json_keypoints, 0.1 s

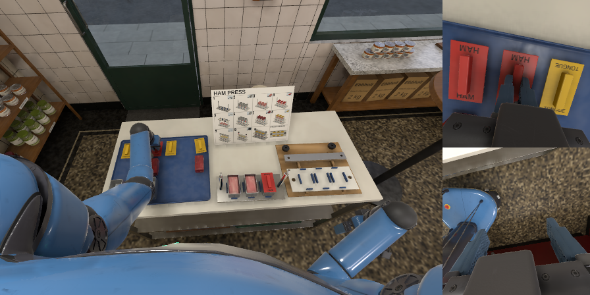R 317 -444 982, 0 0 -100, 23 -97 0, 94. L 577 466 891, 25 7 -97, 26 -96 0, 13. Base. Camera 99 13 1744, 54 10 -84, 19 -98 0
{"right": {"points": [316.9, -444.3, 1101.8, 303.4, -388.6, 981.9, 330.1, -499.4, 981.6]}, "left": {"points": [546.7, 457.7, 1006.4, 581.0, 450.4, 890.5, 572.3, 482.2, 890.6]}, "base": [0.0, 0.0, 0.000]}

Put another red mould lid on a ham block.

{"right": {"points": [316.8, -444.3, 1101.8, 303.3, -388.6, 981.9, 330.0, -499.4, 981.6]}, "left": {"points": [546.7, 453.7, 1028.1, 580.1, 449.7, 912.2, 573.2, 474.8, 912.3]}}
